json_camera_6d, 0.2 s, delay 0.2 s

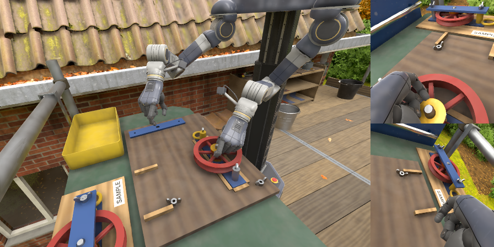R -93 -14 632, 15 86 50, -34 51 -79, 37, tips 15 11 113, 15 83 114, 6 43 74, -10 40 66, -22 39 59. L 110 94 618, -36 70 62, 30 -54 79, 26, tips 17 -19 107, 16 -75 108, 6 -45 63, -10 -43 56, -22 -41 51. Base. Camera 1266, -5 -85 -52
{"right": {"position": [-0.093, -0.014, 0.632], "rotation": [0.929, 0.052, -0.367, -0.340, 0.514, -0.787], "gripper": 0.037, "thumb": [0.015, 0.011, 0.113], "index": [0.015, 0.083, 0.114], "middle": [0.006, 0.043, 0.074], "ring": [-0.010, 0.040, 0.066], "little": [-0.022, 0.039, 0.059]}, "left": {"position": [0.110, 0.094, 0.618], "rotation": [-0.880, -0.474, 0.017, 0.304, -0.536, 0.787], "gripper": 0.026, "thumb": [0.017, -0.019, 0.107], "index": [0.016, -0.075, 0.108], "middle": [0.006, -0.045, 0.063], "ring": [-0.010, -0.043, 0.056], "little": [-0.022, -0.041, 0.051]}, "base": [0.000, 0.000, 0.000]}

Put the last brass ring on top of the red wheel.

{"right": {"position": [-0.129, -0.007, 0.686], "rotation": [0.988, -0.052, -0.143, -0.095, 0.524, -0.846], "gripper": 0.037, "thumb": [0.015, 0.011, 0.113], "index": [0.015, 0.083, 0.115], "middle": [0.006, 0.044, 0.074], "ring": [-0.010, 0.040, 0.066], "little": [-0.021, 0.039, 0.059]}, "left": {"position": [0.109, 0.085, 0.613], "rotation": [-0.881, -0.474, 0.017, 0.304, -0.537, 0.787], "gripper": 0.029, "thumb": [0.016, -0.016, 0.108], "index": [0.016, -0.078, 0.108], "middle": [0.006, -0.045, 0.063], "ring": [-0.010, -0.044, 0.056], "little": [-0.021, -0.041, 0.051]}, "base": [0.000, 0.000, 0.000]}
